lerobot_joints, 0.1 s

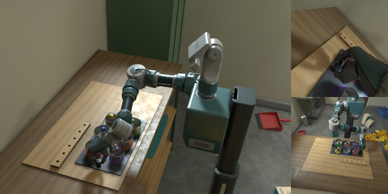R joints 85 9 -103 107 -137 80 -83, 470 147 47, 1 1 -100, 98 17 1, 20, tips 14 28 124, 24 63 125, 6 62 124, -10 43 56, -22 42 50. Torso joints 697. Base. Camera 21 1081 1135, 21 -79 -58, -96 -28 4
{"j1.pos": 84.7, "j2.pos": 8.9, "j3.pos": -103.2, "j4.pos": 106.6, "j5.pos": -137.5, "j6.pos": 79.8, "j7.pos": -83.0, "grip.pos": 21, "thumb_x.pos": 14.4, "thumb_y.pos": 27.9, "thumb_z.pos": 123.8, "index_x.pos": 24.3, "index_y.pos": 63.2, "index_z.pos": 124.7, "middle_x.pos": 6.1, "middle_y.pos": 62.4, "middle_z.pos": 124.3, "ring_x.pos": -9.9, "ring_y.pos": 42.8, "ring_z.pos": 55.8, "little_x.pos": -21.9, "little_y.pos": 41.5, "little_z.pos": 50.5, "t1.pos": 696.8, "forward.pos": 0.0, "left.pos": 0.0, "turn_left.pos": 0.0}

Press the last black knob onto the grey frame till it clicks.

{"j1.pos": 84.6, "j2.pos": 9.0, "j3.pos": -103.4, "j4.pos": 106.7, "j5.pos": -137.8, "j6.pos": 79.7, "j7.pos": -82.8, "grip.pos": 7, "thumb_x.pos": 14.4, "thumb_y.pos": 26.9, "thumb_z.pos": 123.8, "index_x.pos": 24.4, "index_y.pos": 62.3, "index_z.pos": 124.7, "middle_x.pos": 6.1, "middle_y.pos": 61.4, "middle_z.pos": 124.3, "ring_x.pos": -10.0, "ring_y.pos": 43.1, "ring_z.pos": 55.7, "little_x.pos": -21.5, "little_y.pos": 41.5, "little_z.pos": 50.4, "t1.pos": 697.0, "forward.pos": 0.0, "left.pos": 0.0, "turn_left.pos": 0.0}
